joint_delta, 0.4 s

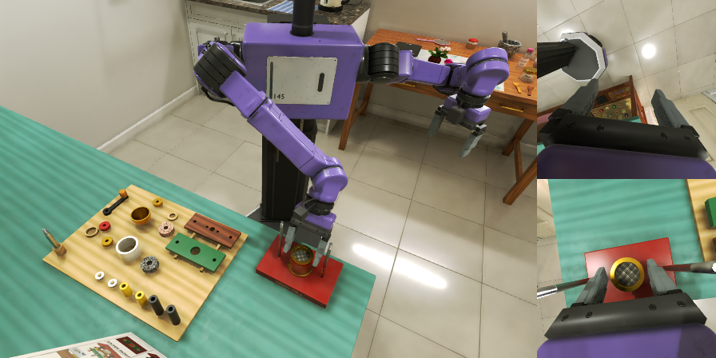R joints 112 -5 47 86 -71 -72 -42, 551 -2 888, 44 -24 -87, -48 -88 0, 70. L joints 134 113 71 137 -15 -159 37, 290 409 1051, 0 0 -100, 87 50 0, 94. Torso joints 758. Base. Camera 978 -98 1553, -72 1 -69, 0 100 2

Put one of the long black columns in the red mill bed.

R532512516515529483488500 L499501501501501500500500 B500500500
